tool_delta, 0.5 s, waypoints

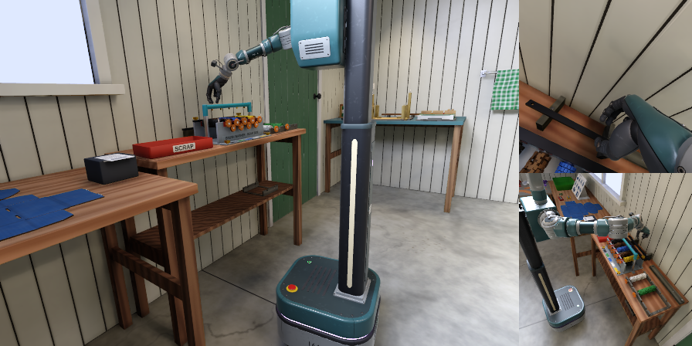R -246 -3 1596, -10 99 -10, -78 -1 63, 30, tips 15 24 124, 23 69 125, 6 69 125, -10 40 66, -21 39 59. Base. Camera 1015, -1 25 97, 100 4 0

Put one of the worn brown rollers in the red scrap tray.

R495378478499495526501t499500500i500499500m500499500r500500499l501500499 B500500500
